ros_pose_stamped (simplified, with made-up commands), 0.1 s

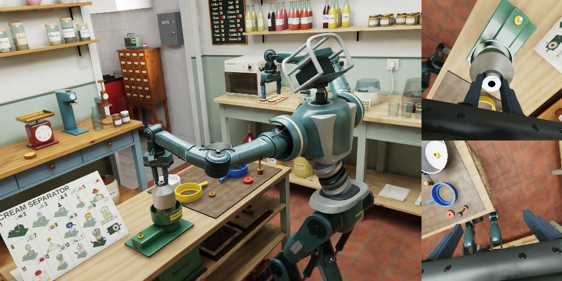R 476 -203 397, 0 0 -100, 0 -100 0, 110. L 355 609 232, 1 0 -100, 85 53 1, 31. Base. Camera -813 1235 870, 74 -57 -35, -63 -77 -10
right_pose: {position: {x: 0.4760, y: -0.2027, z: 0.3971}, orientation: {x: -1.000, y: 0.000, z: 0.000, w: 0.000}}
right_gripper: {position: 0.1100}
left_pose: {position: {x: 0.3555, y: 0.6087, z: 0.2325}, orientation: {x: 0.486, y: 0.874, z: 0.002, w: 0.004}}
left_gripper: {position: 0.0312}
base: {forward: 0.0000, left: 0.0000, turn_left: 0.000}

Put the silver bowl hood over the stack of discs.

right_pose: {position: {x: 0.4759, y: -0.2029, z: 0.3971}, orientation: {x: -1.000, y: 0.000, z: 0.000, w: 0.000}}
left_pose: {position: {x: 0.3553, y: 0.6088, z: 0.2159}, orientation: {x: 0.486, y: 0.874, z: 0.002, w: 0.005}}
left_gripper: {position: 0.0217}
base: {forward: -0.0001, left: -0.0001, turn_left: 0.000}
